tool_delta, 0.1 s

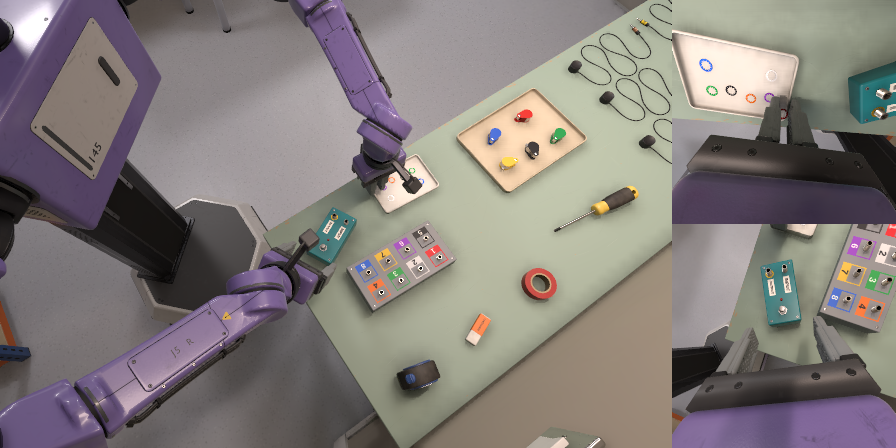R -58 736 213, 29 82 50, 87 0 -49, 78. L 76 791 398, 0 100 0, -87 0 -49, 15. Camera 820, -1 93 36, 100 1 0

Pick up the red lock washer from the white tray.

R500500500 L503505501500500500499
